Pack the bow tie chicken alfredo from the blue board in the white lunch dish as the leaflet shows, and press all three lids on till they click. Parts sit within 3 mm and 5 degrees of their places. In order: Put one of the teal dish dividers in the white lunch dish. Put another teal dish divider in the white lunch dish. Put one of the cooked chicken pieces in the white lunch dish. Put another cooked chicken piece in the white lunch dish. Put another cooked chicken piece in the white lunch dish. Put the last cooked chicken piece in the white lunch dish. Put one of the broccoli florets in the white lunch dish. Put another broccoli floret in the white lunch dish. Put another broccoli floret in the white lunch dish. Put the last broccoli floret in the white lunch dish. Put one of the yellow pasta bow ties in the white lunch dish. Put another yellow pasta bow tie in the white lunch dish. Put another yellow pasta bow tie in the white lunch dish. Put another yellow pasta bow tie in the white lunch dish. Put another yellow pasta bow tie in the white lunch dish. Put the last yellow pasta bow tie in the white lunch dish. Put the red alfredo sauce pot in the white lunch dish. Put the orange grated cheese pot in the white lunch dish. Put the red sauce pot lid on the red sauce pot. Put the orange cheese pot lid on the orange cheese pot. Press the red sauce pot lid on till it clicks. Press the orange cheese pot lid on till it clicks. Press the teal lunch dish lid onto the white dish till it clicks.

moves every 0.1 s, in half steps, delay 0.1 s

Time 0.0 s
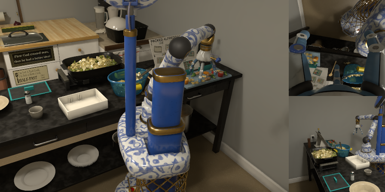C530 R588658587500600501402500481142t500418647i571541647m429541647e542597520

hold
E498490
E493468
E488443
E486431
E488443
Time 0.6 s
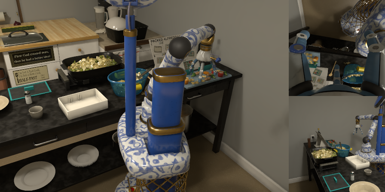C530 R588658587500600501402500481142t500418647i571541647m429541647e542597520

hold
hold
hold
hold
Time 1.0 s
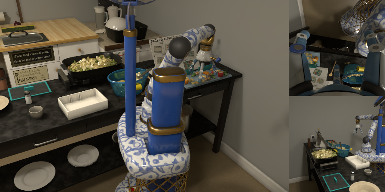C530 R588658587500600501402500481142t500418647i571541647m429541647e542597520

hold
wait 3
R500502500e502490500
Re502478498
Re502470498
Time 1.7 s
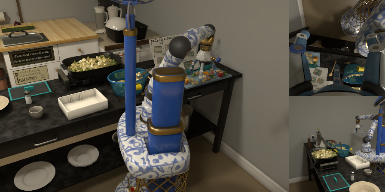C530 R588658587500600501402500481142t500418647i571541647m429541647e542595520

R500500500e502470498
Re502470500
R500498500e502476500
Re502484498
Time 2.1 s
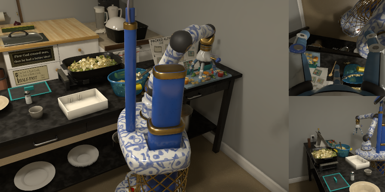C530 R588658587500600501402500481142t500418647i571541647m429541647e543588520

hold
hold
hold
hold
R482500531500502500500t500504500i496498500m504498500
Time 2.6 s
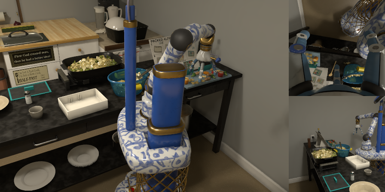C530 R588658587500600501402501481142t500418647i571541647m429541647e543588519

R464500562500504500500t500510500i492495500m508495500
R453500585500504500500t500512500i490494500m510494500
R449498589500506500500t500510500i491495500m509495500
R447498593500506500500t500507500i491495500m509495500
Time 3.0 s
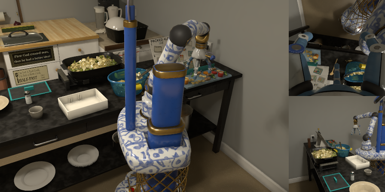C530 R581658600500600500401500484126t500429647i561535647m439535647e541583532

R446500595500508500500t500505500i491495500m509495500
R446500595502508500500t500505500i491495500m509495500
R445500593502508500500t500506500i491495500m509495500
R446500595502508502500t500507500i491495500m509495500
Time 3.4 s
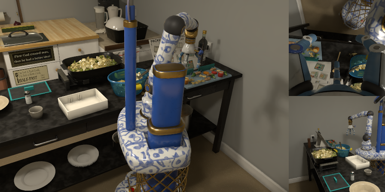C530 R568658622501600500401501490102t500438647i550529647m450529647e533578551

R446498597502508502500t500508500i491494500m509495500
R446498597502510500500t500508500i490494500m510494500
R448498595502508500500t500508500i490494500m510494500
R448500595502508502500t500508500i489494500m510494500
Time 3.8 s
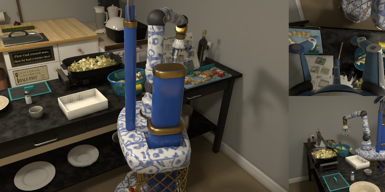C530 R556658643501600499400501496078t500448647i538522647m462522647e512580576

R448502595502508502500t500508500i489494500m511494500
R448502595502506500500t500511500i489494500m511494500
R449500589502506500500t500512499i489493499m511493499
R460500573t500513499i490494499m510494499e477534555
